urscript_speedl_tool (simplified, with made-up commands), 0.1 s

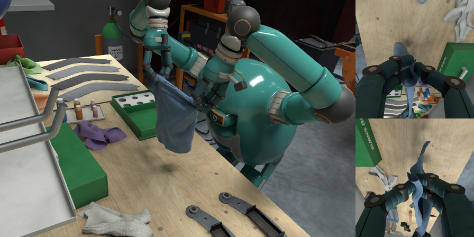R -37 365 855, 4 95 -31, 80 15 59, 0, tips 0 -6 144, 12 7 146, -12 8 146. L 90 363 690, -27 95 12, -77 -14 -62, 0, tips 0 5 143, 12 -9 146, -12 -9 145. Base. Camera 654, 4 51 86, 100 -7 0

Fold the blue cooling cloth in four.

right: speedl(in_tool([0.000, 0.000, 0.000, 0.00, 0.00, 0.00]), a=5)
right: rq_move(255)
right: set_thumb([0.000, 0.000, 0.000])
right: set_index([0.000, 0.000, 0.000])
right: set_middle([0.000, 0.000, 0.000])
left: speedl(in_tool([0.000, 0.000, 0.000, 0.00, 0.00, 0.00]), a=5)
left: rq_move(255)
left: set_thumb([0.000, 0.000, 0.000])
left: set_index([0.000, 0.000, 0.000])
left: set_middle([0.000, 0.000, 0.000])
set_base([0.000, 0.000, 0.00])
